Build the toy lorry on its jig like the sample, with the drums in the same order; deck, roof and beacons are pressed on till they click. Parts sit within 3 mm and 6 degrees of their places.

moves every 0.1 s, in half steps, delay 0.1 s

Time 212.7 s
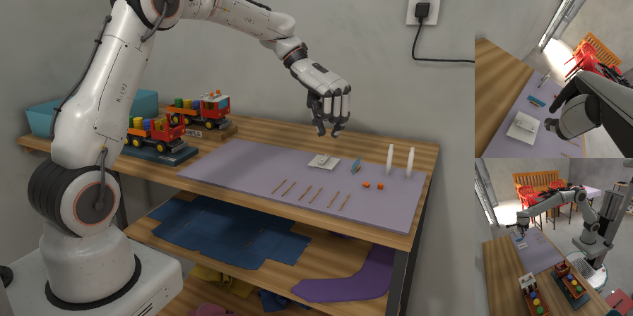C524 R561590488504600495581494441003t521549676i523585678m509562605r486557594l470556585e463505430

R564548477
R539548486
R515538497
R502522501
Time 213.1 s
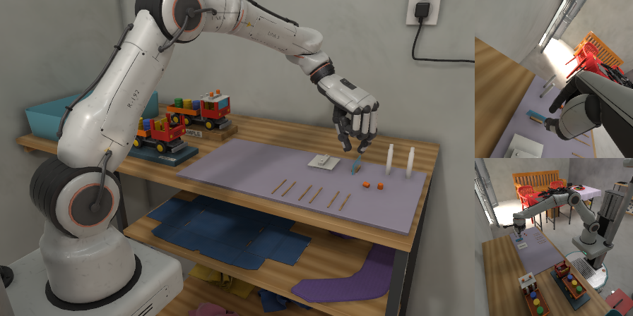C524 R575600483504600495581494441003t521549676i523585678m509562605r486557594l470556585e471510432

hold
hold
hold
hold
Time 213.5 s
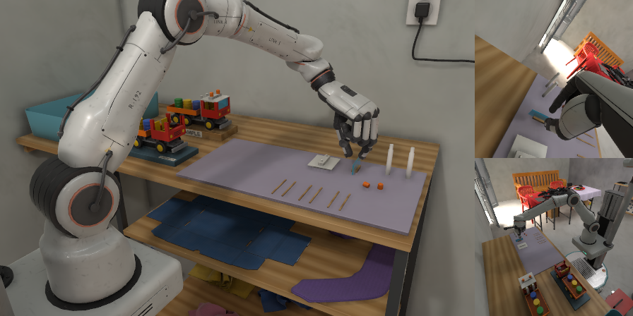C524 R576603483505600495580493441003t521549676i523585678m509562605r486557594l470556585e472511432

hold
R498498499
R497498501
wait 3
R496488498498500495500
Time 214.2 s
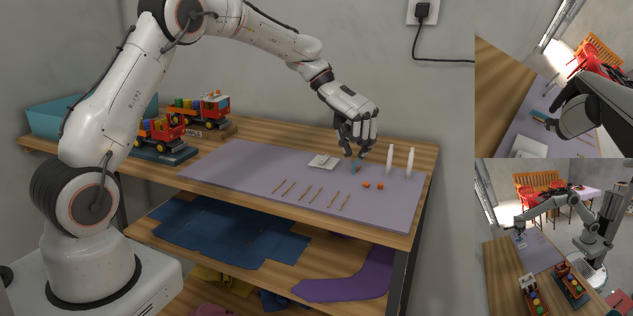C524 R575603483505600495580493441003t521549676i523585678m509562605r486557594l470556585e472511432

R496478498497500492500
R496482500496500491500
R498496499494500490500
R497514501495500493500
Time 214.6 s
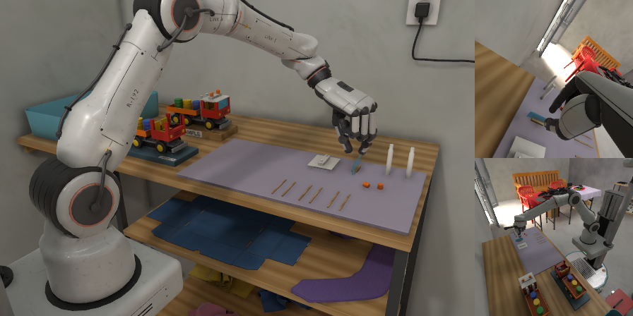C524 R575600483510599493580488441003t521549676i523585678m509562605r486557594l470556585e470509432

R497520501497500494500
R498514499
hold
hold
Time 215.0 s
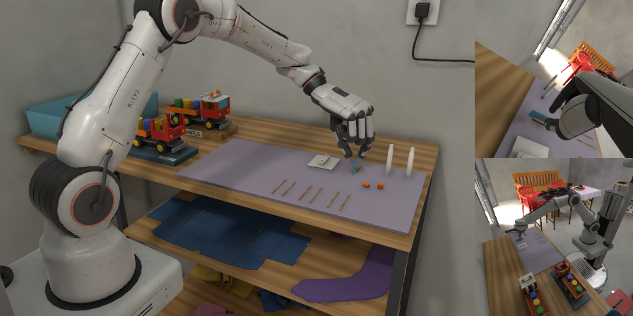C524 R575603483514598490579483442003t521549676i523585678m509562605r486557594l470556585e470510434

R499498497
hold
hold
R499498497
hold
R499498497
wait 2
R499486497503500504500
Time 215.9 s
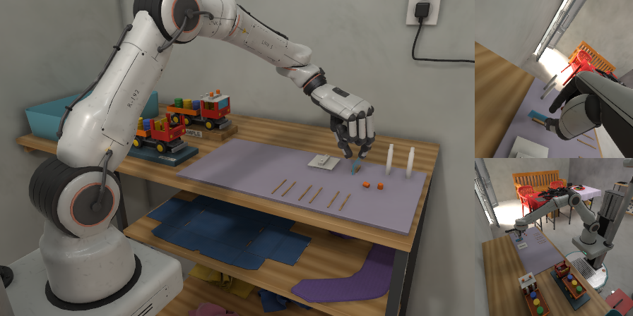C524 R575603483514598490579483442003t521549676i523585678m509562605r486557594l470556585e470510433

R501476498505500507500
R501480498506502510500
R500496500504502509500
R501510498503500506500
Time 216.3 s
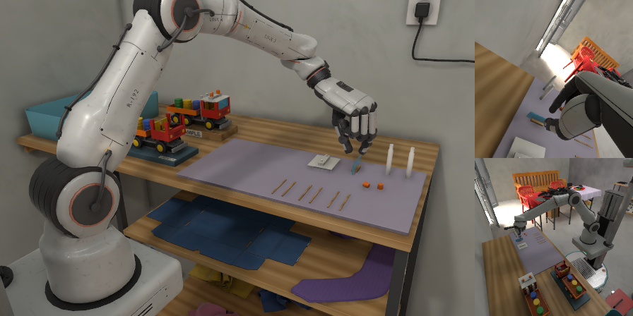C524 R575600483509599493580489441003t521549676i523585678m509562605r486557594l470556585e470509432

R501518498503500506500
R500514496
hold
hold
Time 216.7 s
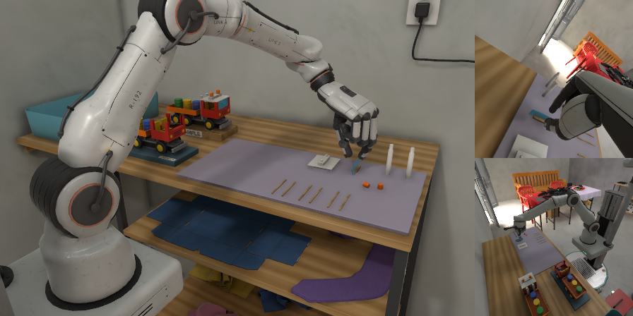C524 R576603483505600495580493440003t521549676i523585678m509562605r486557594l470556585e472511432

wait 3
R499498502
hold
R498498499
hold
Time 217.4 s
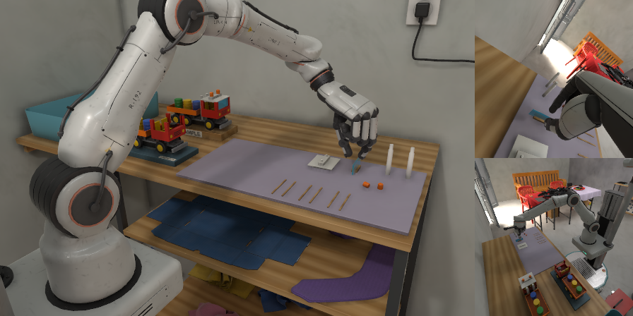C524 R576603483505600495580493440003t521549676i523585678m509562605r486557594l470556585e472511432

hold
hold
R498486499497500496500
R496478498496500491500
R496482500496500491500
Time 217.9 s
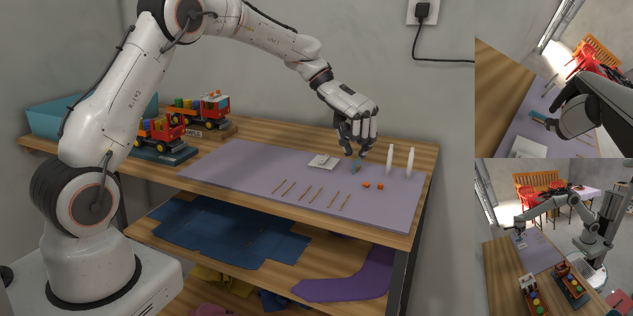C524 R576601483507600494580490441003t521549676i523585678m509562605r486557594l470556585e471510432

R497496501496498491500
R499512502495498493500
R497520501497500494500
R496516498
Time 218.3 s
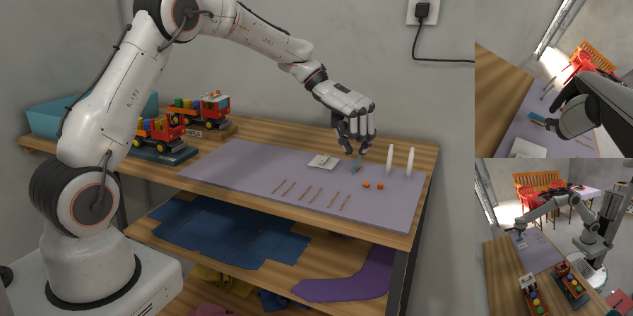C524 R576602483513599490580484442003t521549676i523585678m509562605r486557594l470556585e470510433

hold
hold
hold
R506502501502500505500
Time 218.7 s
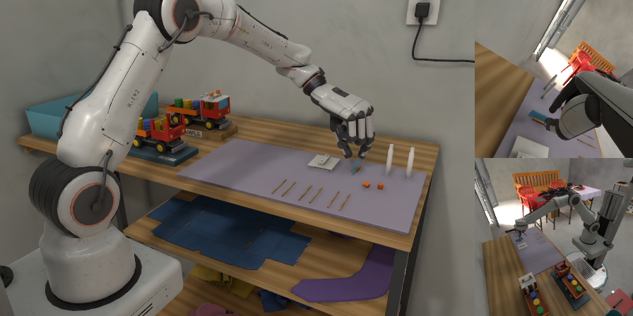C524 R575603483514598490579483442003t521549676i523585678m509562605r486557594l470556585e470510433

R513508505504500509500
R514518503508502511500
R511524501508502511500
R504520500505500507500
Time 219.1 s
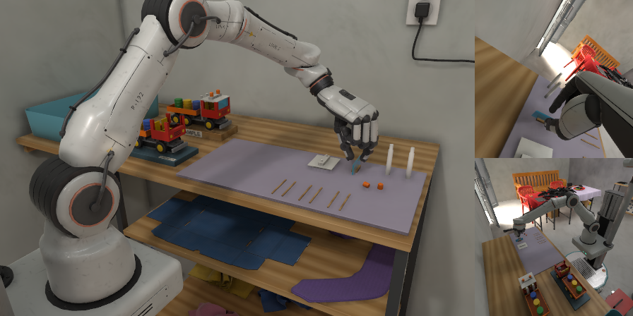C524 R577606484507600494580490440003t521549676i523585678m509562605r486557594l470556585e473512434

R500512500t500502500i500497500
R496508498t500504500i500495500
Rt500504500i500494500
Rt500504500i500494500
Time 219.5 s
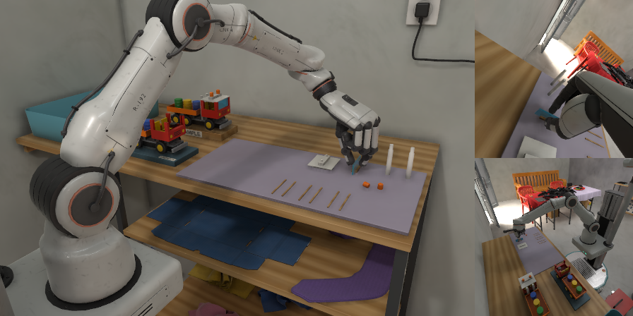C524 R578609484505600495580493440000t521551676i523581678m509562605r486557594l470556585e474514435

R500498500t500504500i501494500
Rt500504500i501494500
Rt500499500i500498499
Rt501508497i502490496m500500498r500500498l500500498
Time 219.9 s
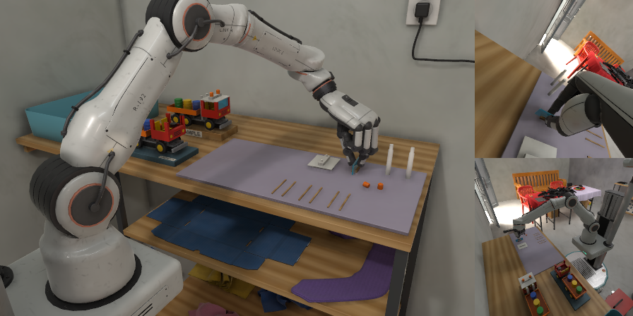C524 R578609484505600495580493440000t521554677i523577679m509562605r486557594l470556585e474514435

Rt502518493i503481492m500499495r500500496l500500496
Rt503525491i505476490r500500496l501500496
R499492497m500500495r500500496l501501496
R499486497i500476489m500500495r500500496l501501496
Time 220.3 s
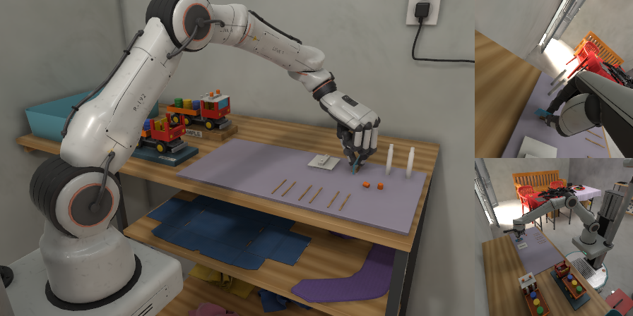C524 R578610484505600495580493440000t524556676i534574678m509561601r486557590l470556581e474514435

R498484499r500501496
R498484499t500524490i489478489m500500496r500501496l501501497
R497484496t504523491m500500496r500501496l500501497
R499486497t510521492i497479490m500500496r500501496l500501497
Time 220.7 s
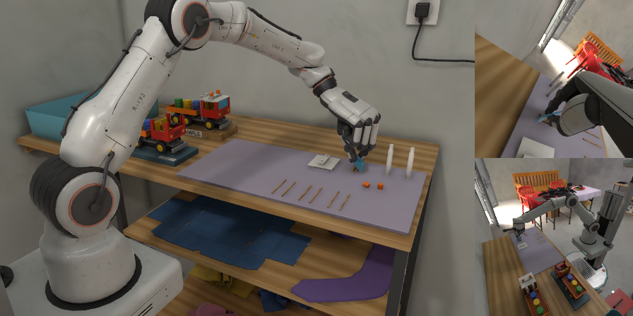C524 R578606484505600495580493440000t517559675i530572677m509562595r486557585l470557577e474513434

R498492499t512521492m500500496r500501496l500501497
hold
Rt517522492i504480492m500502498r499502498l500501498
hold
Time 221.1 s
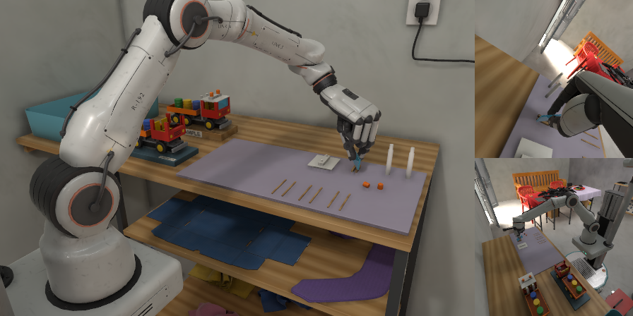C524 R578605484505600495580493440000t514557675i524573677m509562591r486558581l469559573e474513434

R499496497
R496484498t515523491i501479490m500501499r500502499
R490470502
R466466509500502500500t516523491
